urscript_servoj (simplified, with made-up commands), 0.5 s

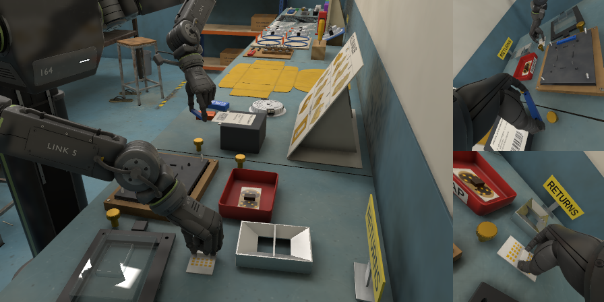R joints 83 37 -107 70 78 -32 22, 659 -200 16, 0 0 -100, 93 36 0, 12, tips 13 21 105, 13 54 106, 6 37 62, -8 34 55, -18 33 50. L joints 116 52 -130 133 51 -44 68, 435 129 117, 0 0 -100, -86 51 0, 43, tips 13 -1 104, 12 -76 105, 6 -38 53, -8 -36 47, -18 -35 43. Torso joints 662. Base. Camera 929 -600 473, -43 77 -47, 87 49 -1
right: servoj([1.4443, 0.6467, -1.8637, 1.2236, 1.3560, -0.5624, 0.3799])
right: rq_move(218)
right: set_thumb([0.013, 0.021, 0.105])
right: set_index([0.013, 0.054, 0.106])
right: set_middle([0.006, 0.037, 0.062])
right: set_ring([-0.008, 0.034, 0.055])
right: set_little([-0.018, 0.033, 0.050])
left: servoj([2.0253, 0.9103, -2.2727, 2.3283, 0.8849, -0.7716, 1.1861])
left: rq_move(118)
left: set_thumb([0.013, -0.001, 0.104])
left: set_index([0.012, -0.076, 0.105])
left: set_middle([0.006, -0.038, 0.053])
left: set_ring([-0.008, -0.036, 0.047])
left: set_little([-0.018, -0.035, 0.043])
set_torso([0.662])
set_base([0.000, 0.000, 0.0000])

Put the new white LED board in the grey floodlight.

right: servoj([1.4959, 0.6597, -1.8887, 1.2581, 1.3780, -0.5853, 0.3905])
right: rq_move(255)
right: set_thumb([0.014, 0.034, 0.101])
right: set_index([0.015, 0.043, 0.102])
right: set_middle([0.006, 0.037, 0.056])
right: set_ring([-0.008, 0.034, 0.050])
right: set_little([-0.018, 0.033, 0.045])
left: servoj([2.0249, 0.9112, -2.2727, 2.3299, 0.8827, -0.7725, 1.1875])
left: rq_move(166)
left: set_thumb([0.013, -0.018, 0.104])
left: set_index([0.013, -0.060, 0.105])
left: set_middle([0.006, -0.037, 0.053])
left: set_ring([-0.008, -0.036, 0.046])
left: set_little([-0.018, -0.034, 0.044])
set_base([0.000, 0.000, -0.0001])
